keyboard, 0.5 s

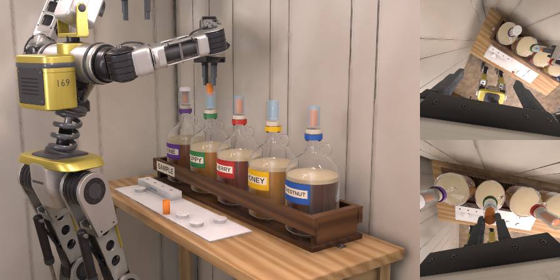R -4 163 2057, 0 100 0, 83 0 -56, 24. L -280 -82 2163, -1 100 0, 77 0 -64, 110. Base. Camera 589, 0 18 98, 100 1 0

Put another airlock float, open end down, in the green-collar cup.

R> f20 x9
